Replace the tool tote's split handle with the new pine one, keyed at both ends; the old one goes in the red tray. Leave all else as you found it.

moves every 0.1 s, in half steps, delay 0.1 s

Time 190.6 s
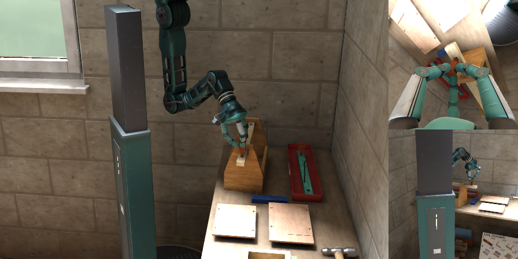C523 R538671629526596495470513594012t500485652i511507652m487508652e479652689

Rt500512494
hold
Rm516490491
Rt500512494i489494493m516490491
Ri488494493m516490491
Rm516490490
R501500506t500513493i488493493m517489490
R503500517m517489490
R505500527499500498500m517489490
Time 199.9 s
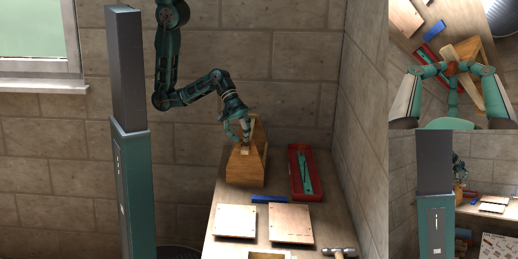C523 R543676653528596498468511594029t500477652i519511652m480512652e467651696

R528466534493496497500t500499500i501501500
R548474560490490495500
R564488578487480494500
R576504583486472492500
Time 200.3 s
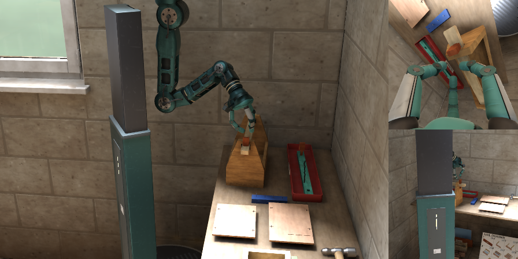C523 R550670662531595494463517591030t500476652i520512652m480512652e470652693

R578518579488468491500
R578532570490464492500
R575542562493462492500
R574550553492462495500
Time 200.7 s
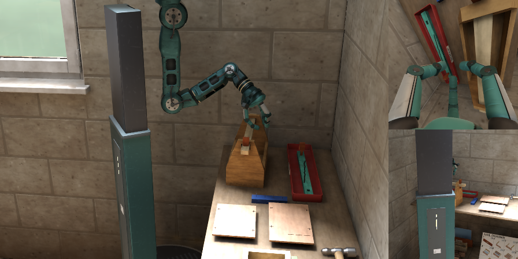C523 R566674678537593494444528578031t500476652i520512652m480512652e474652690

R572552550492462495500
R573552547492462498500
R575552546491462501500
R576548548490462503500
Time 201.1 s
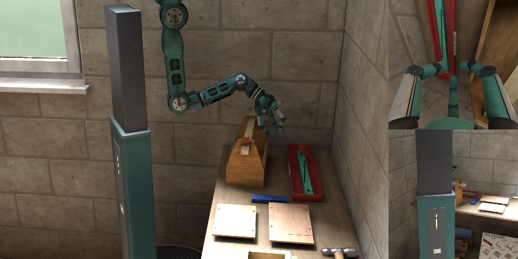C523 R581685689539592498426533559031t500476652i520512652m480512652e481652691

R576546548491462508500
R578542548491464512500
R579540550492466517500
R579536553494468520500
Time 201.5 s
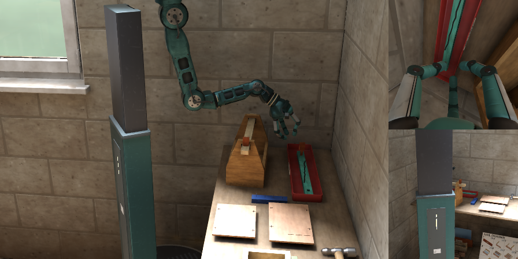C523 R597694699533595501411530535031t500476652i520512652m480512652e495650693

R579534553494472525500
R571528548495478526500
R561522543494482525500
R539514530495488519500
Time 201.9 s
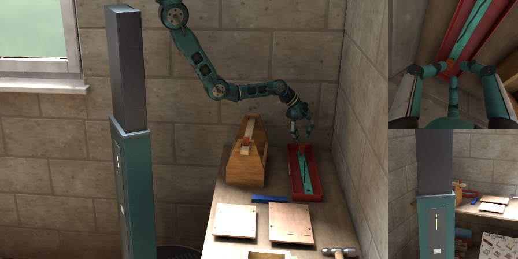C523 R612701710515599501402514516031t500476652i520512652m480512652e519641699

R522508517497494514500
R510506508498498508500
R505502504500500504500
R500502500501500502500
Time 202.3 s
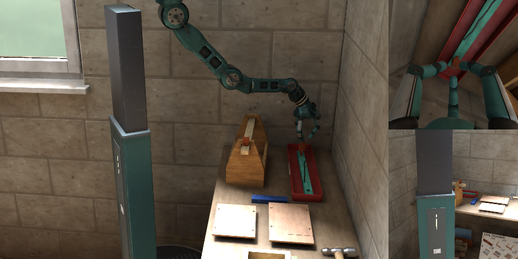C523 R617703714505600499401506511031t500476652i520512652m480512652e533631702

hold
hold
hold
R498512501
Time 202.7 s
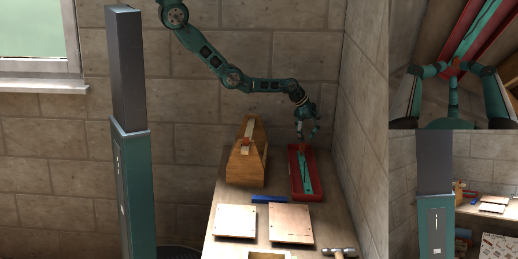C523 R617703713505600499401505512031t500476652i520512652m480512652e533631702

R498524501499498498500
R497532499
R499534498
R500528500
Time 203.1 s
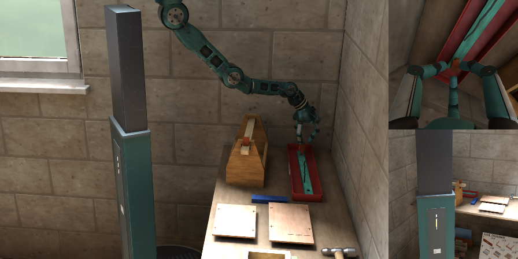C523 R616708713506600499401506511031t500476652i520512652m480512652e534630703

R501516502
R500508500
hold
hold
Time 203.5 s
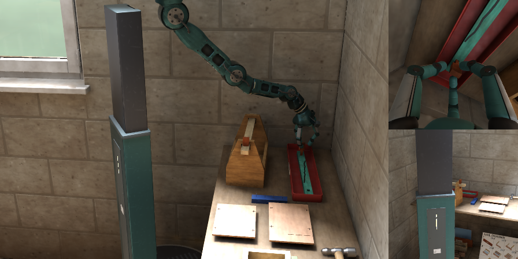C523 R616711713506600499401506511031t500476652i520512652m480512652e536628703

Rt500502500i498499500m502499500
Rt500504500i496498500m504498500
hold
Rt500504500i496498500m504498500
Rt500504500i496498500m504498500
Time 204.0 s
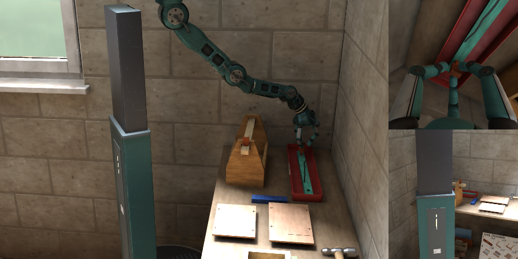C523 R616711713506600499401506511024t500479652i517510652m483510652e536628703

Rt500504500i496498500m504498500
Rt500504500i496498500m504498500
Rt500504500i496497500m504498500
Rt500504501i500500499m499500500
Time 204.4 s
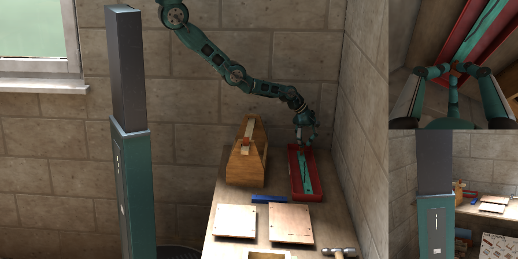C523 R616711713506600499401506511016t500484652i514508653m486508653e536628703

Rt500504500i500500499
Rt500502498i494497497m506497497
Rt500506496i487493494m513492493
Rt500509494i482490490m519489489
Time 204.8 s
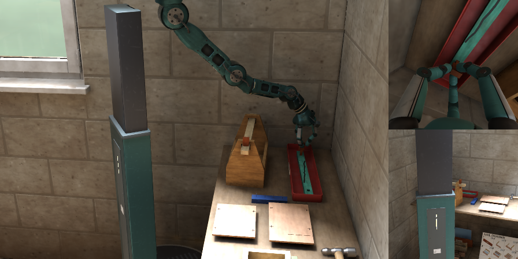C523 R616711713506600499401506511013t500488652i514508652m486508653e536628703

Rt500510495
R500498500i483491490
R500496500t500508496
R500492500i483491490
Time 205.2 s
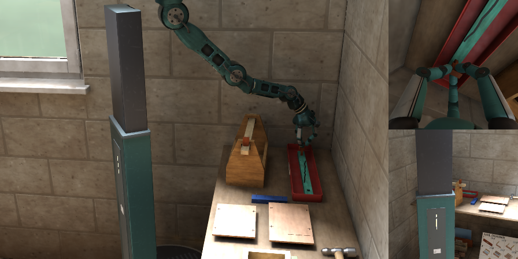C523 R616711713506600499401506511009t500489651i512507652m488507652e536628703

R500490500i483491490
R500486500i483491491m518491490
R500486500i483491491m518491490
R500486500i483492490m518491490
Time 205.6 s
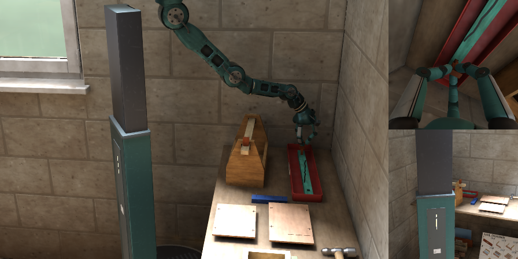C523 R616709713506600499401506511009t500489651i512507652m488507652e535629703

R500486500i483492490m518491490
R500486500i482492490m518491490
R500486500i483492490m518491489
R500486500i482492490m518491489
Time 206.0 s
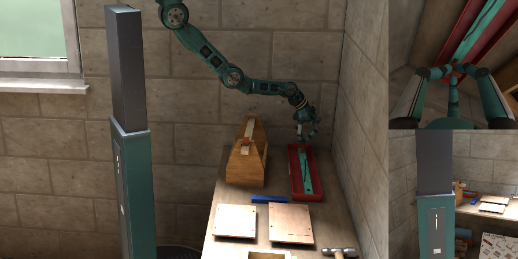C523 R616706713506600499401506511009t500489651i512507652m488507652e534630703

R500486500i482492490m518491489
R500490500i482492490m518492490
R500494500i483493490m518492490
Ri482493490m518492490
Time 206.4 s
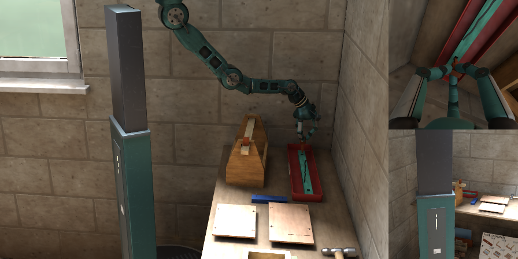C523 R616704713506600499401506511009t500489651i512507652m488507652e533631702

Ri482493490m518492489
Ri482493490m518492489
R498498501i482493490m518492489
R496490500i482493490m518492490
R488480503502500499500i482493490m518492490
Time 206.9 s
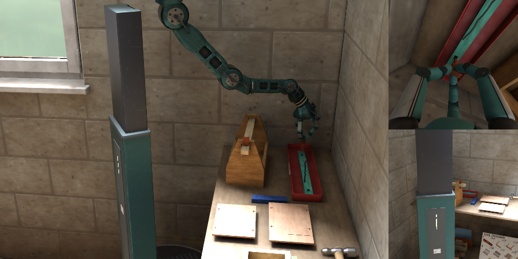C523 R616704713506600499401506511009t500489651i512507652m488507652e533631702

R474470507503500489500i482493490m518492490
R457464510504500479500i482493490m518492490
R442458512507502473500i482494490m518493489
R433450517511502468500i482494490m518493489
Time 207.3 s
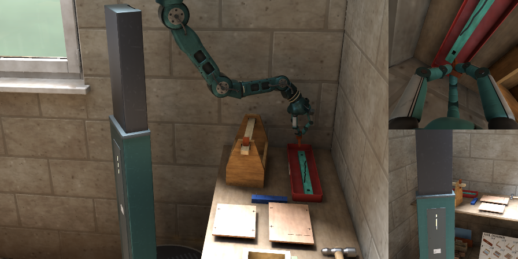C523 R610697715516599501402516511009t500489651i512507652m488507652e522639701

R424442521513502467500i482494490m519493489
R417438525513504471500i482494490m519493490
R414436529510504482500i482494490m519493490
R415436530509504492500t500507496i482494490m519493490
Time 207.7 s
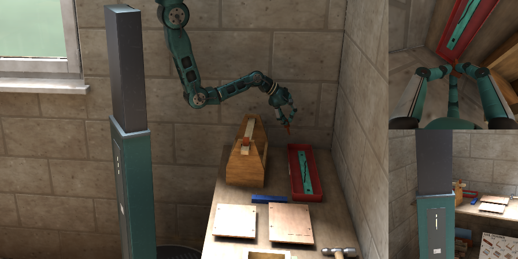C523 R595684719537593509408535515009t500489651i512507652m488507652e498649697

R417436529506504506500i481494490m519493489
R416438528501504518500i481494490m519493489
R421440527496504528500i481494490m519493489
R427446523491504536500i481494490m519493489
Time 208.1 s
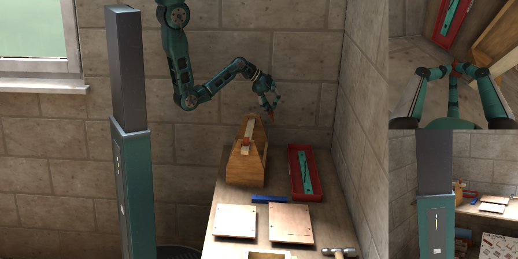C523 R577671725532594510407530519009t500489651i512507652m488507652e489651696

R440454520490504537500t500507497i481494490m519493490
R451462516489502535500i481494490m519493490
R467474511489500528500i481494490m519493490
R480484505492500521500i481494490m519493489
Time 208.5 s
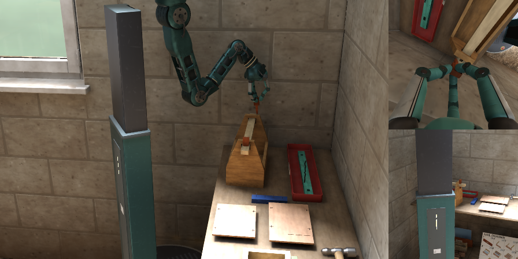C523 R566663728512599504403511520009t500489651i512507652m488507652e497649702

R489494502i481494490m520493489
R496496500497500507500i481494490m520493489
R498498501i481495490m519493489
Ri481495490m519493489
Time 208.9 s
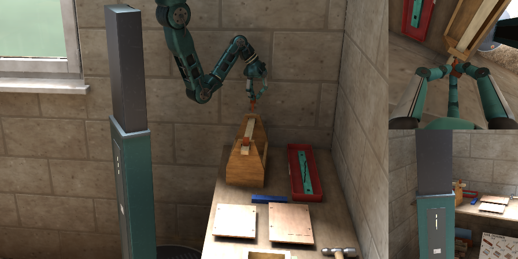C523 R562661729502600499402502519009t500489651i512507652m488507652e502647706

Ri481495490m520493489
Ri481495490m519493489
Ri481495490m519493489
R500506500500502500500t500506497i481495490m519493489
R502512499i481495490m519493489
R503516501500502500500i481495490m519493489
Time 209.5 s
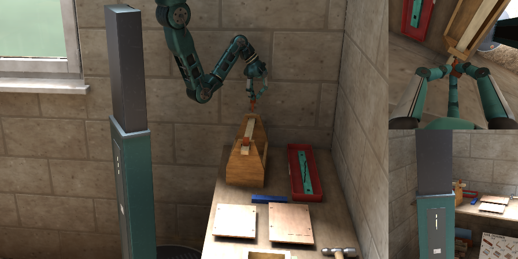C523 R562661729502600499402502520009t500489651i512507652m488507652e502647706

R503518501501502497500i481495490m520493489
R500518500i481495490m520493489
R500518500500502500500i481495490m520494489
R500514500i481495490m520494489
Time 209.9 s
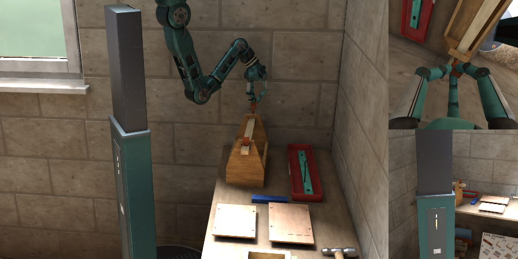C523 R563665729503600499402503521009t500489651i512507652m488507652e500648705

R500512500i481495490m520494489
R500508500i481495490m520494489
R500506500i481495490m520494489
Ri481495490m520494489
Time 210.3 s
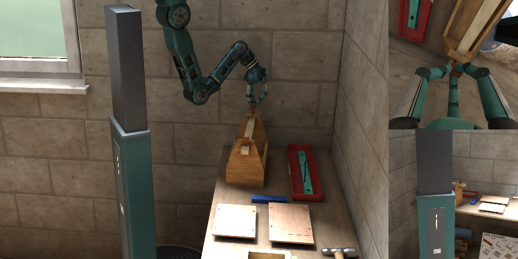C523 R563668729502600499402502522009t500489651i512507652m488507652e499648704

Ri481495490m520494489
Ri481495490m520494489
Ri481495490m520494489
Rt500509496i477493487m524491485
R500506500t500515491i470489479m531487477
R500512500t500516491i469488478m532486476
R500516500i468488478m532486476
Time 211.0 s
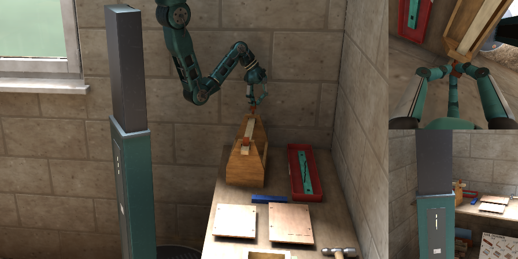C523 R563668729502600499402502522009t500489651i512507652m488507652e499649704

R500518500499500498500i469488478m532486476
R500520500i468488478m532487476
R500520500i468488478m532487477
R498526501i469489479m531488478
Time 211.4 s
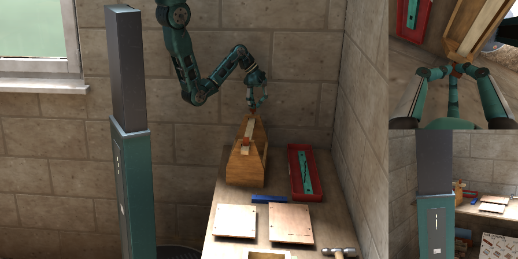C523 R563672729503600499402503522008t500490650i511507652m488507651e497649703

R500528500i469489479m531488478
R500528500i469489479m531488478
R500528500i469489479m531488478
R500526500t500514491i469489479m531488478
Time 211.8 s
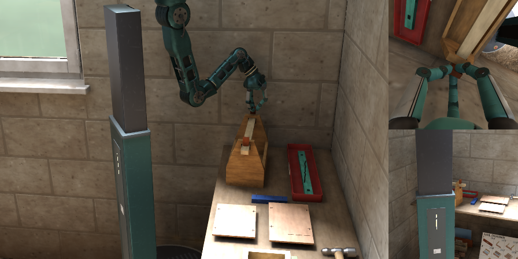C523 R563675729503600499402503522008t500490650i511507652m488507651e495650702

R500524500i469489479m531488478
R500520500t500514492i469489479m531488478
R500518500i469490479m531488478
Ri469490479m531488478
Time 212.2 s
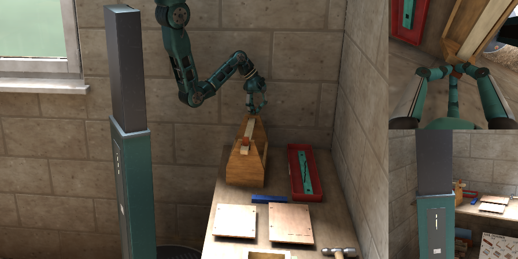C523 R563678729504600499402504522008t500490650i511506651m488507651e494650701

Ri469490480m531488479
Rt500517489m528484480
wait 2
R500512500
R500508500
R500502500
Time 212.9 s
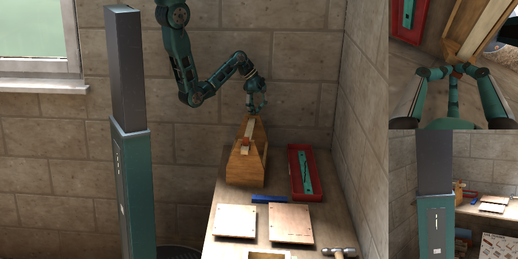C523 R563678729503600499402504522007t500491649i511506651m488507651e494650701

R500496500
R500492500
R500490500
R500490500
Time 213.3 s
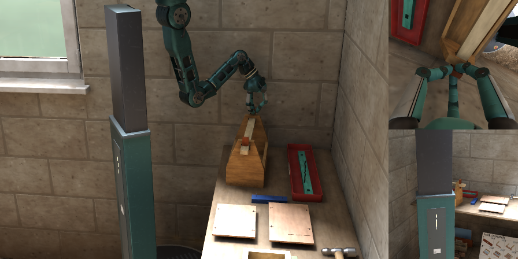C523 R563677729503600499402503522007t500491649i511507652m488507652e495650701

hold
R500492500
hold
hold
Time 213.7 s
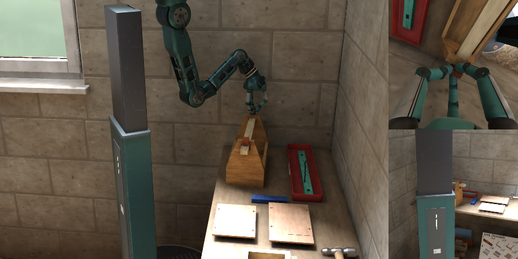C523 R563677729503600499402503522008t500491649i511507652m488507652e495650702

hold
R500504500t500516491i472484479m529484479
R500512500
R500520500
R497524499
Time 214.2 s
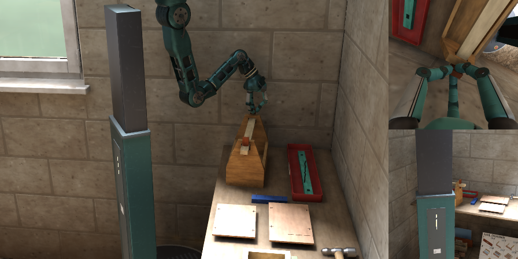C523 R563677729503600499402503522007t500491650i511507652m488507652e495650702

R497518499
R498506501
R498502501
R498498501t500512493i478488485m522488485
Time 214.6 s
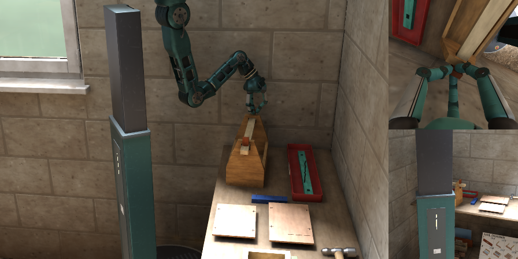C523 R563678729504600499403504522007t500491650i511506652m488507652e494650701

R497496499t500504498i492496496m508495496
Rt500499500i501500500m499500500
Rt500499500
R500500500t500498500i501501500m499501500
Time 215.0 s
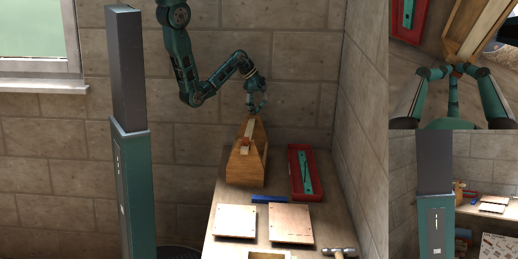C523 R563677729503600499402503522010t500490650i513507652m487507652e495650701

Rt500498499i501501499m499501499
Rt500494500i505503499m496502499
Rt500492502i506504500m494503500
Rt500492502
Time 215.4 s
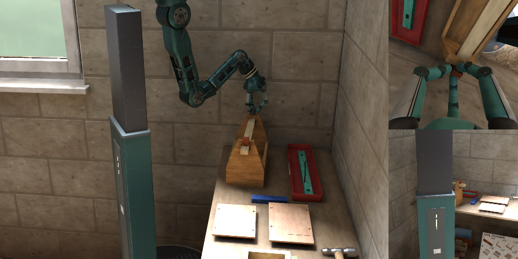C523 R563677729503600499402503522016t500486650i515509652m485509652e495650702

Rm497502501
Rt500497501
hold
hold
R500488500t500499500
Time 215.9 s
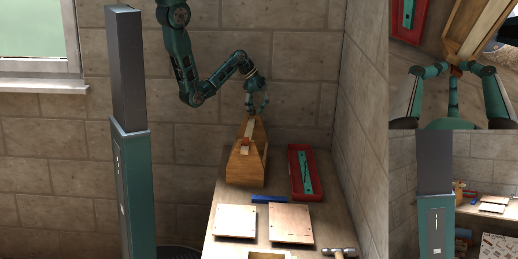C523 R563677729503600499402503522029t500478652i520512652m480512653e495650702

R499472498
R502458492501500495500
R504452484504502491500t500497500i502501500m498501500
R503454477507506481500t500491500i507504500m493504500
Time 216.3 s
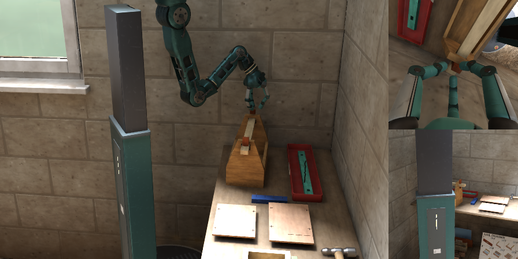C523 R563671728506600499403506522030t500477652i520512652m480512653e496649702

R502458476512512474500t500492500
R500458472515518470500
R501454471516522472500
R502450468515528479500
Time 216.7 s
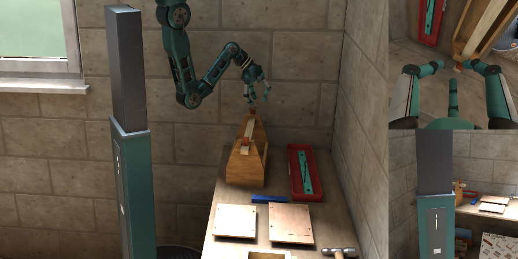C523 R564663724521598506406518530044t500469652i526515652m474515653e491651699

R504446467514532484500
R505442466512530488500
R506444468510526489500
R503458475506518491500
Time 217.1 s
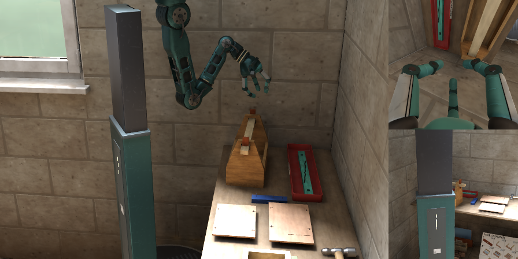C523 R565650716536593510419526553046t500469652i527516652m473516653e491651698

R500474484504510495500
R499486491502506496500
R502492496
hold
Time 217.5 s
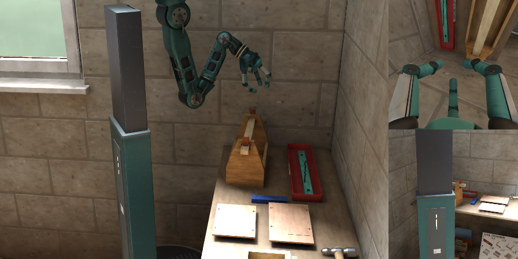C523 R565645713541591510425527560046t500469652i527516652m473516653e494650699

hold
hold
hold
hold
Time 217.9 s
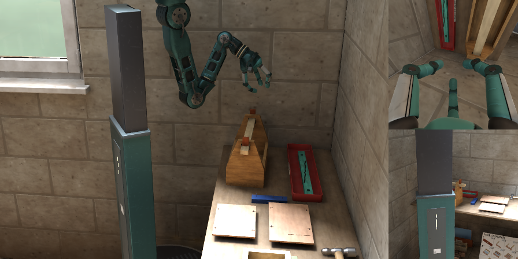C523 R566645713541591510425528560046t500469652i527516652m473516653e494650699

hold
hold
hold
hold
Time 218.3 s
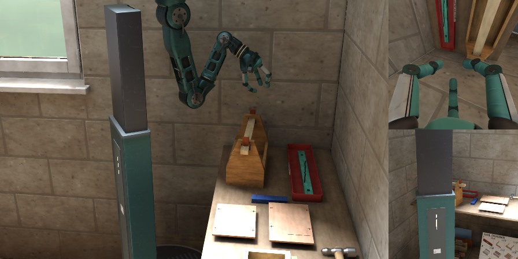C523 R566644713541591510425528560046t500469652i527516652m473516653e494650699

hold
hold
hold
hold
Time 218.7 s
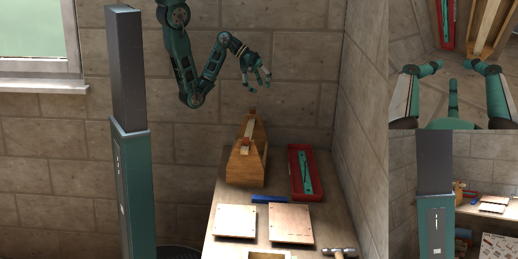C523 R566645713541591510425528560046t500469652i527516652m473516653e494650699

done
